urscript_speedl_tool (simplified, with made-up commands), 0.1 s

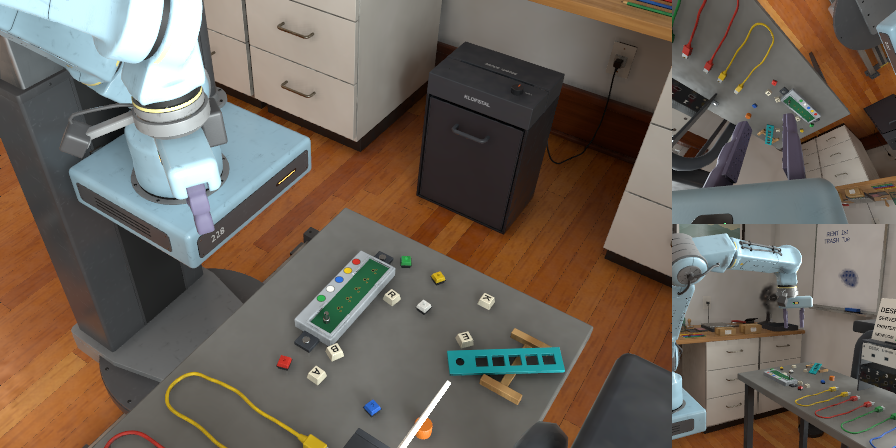R -143 463 526, 7 100 -6, -36 8 93, 38. Camera 1529, 0 69 72, 100 0 0

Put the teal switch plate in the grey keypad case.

speedl(in_tool([-0.117, -0.037, 0.086, -0.07, -0.30, 1.51]), a=5)
rq_move(120)
